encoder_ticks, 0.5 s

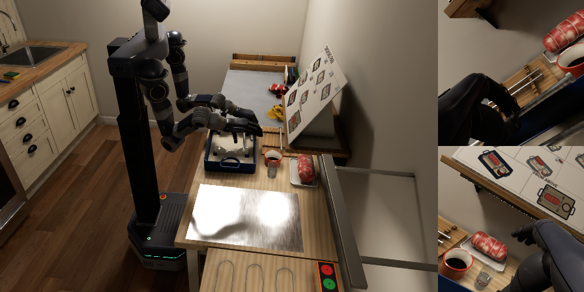R joints -31 14 59 126 30 -80 -25, 482 -236 222, 47 21 -85, 87 3 49, 96, tips 15 -12 123, 21 106 124, 4 106 125, -13 107 122, -28 104 102. L joints 10 10 -49 103 -30 -63 43, 508 29 95, 39 -1 -92, -92 2 -39, 4, tips 15 -37 124, 23 -56 125, 7 -55 126, -10 -43 56, -22 -42 51. Torso joints 659. Base. Camera 455 -1374 961, -7 82 -57, 100 9 1
1696,2210,2723,3482,2390,1139,1764,96,15,-12,123,21,106,124,4,106,125,-13,107,122,-28,104,102,2164,2165,1488,3225,1701,1328,2535,4,15,-37,124,23,-56,125,7,-55,126,-10,-43,56,-22,-42,51,659,0,0,2048

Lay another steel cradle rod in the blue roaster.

1696,2210,2723,3481,2389,1139,1764,96,15,-12,123,21,106,124,4,106,125,-13,107,122,-28,104,102,2090,2064,1443,3272,1569,1252,2625,0,16,-49,120,22,-50,123,6,-49,123,-10,-43,56,-21,-41,51,659,0,0,2048
